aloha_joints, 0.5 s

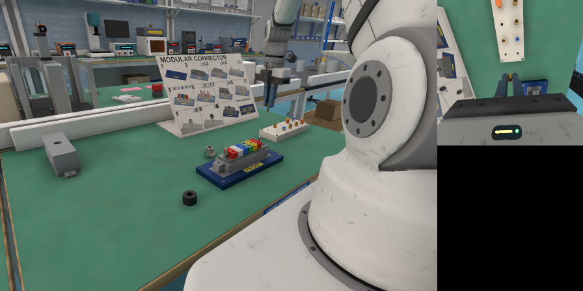R joints 41 43 87 0 50 50, 521 -398 134, 0 0 -100, -100 1 0, 11. Torso joints 529. Base. Camera 26 275 346, 67 -61 -42, -66 -75 4
[0.711, 0.750, 1.519, -0.002, 0.867, 0.866, 0.10, 0.529, 0.000, 0.000, 0.000]

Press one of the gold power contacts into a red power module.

[0.596, 0.543, 1.903, -0.001, 0.699, 1.050, 0.00, 0.529, 0.000, 0.000, 0.000]
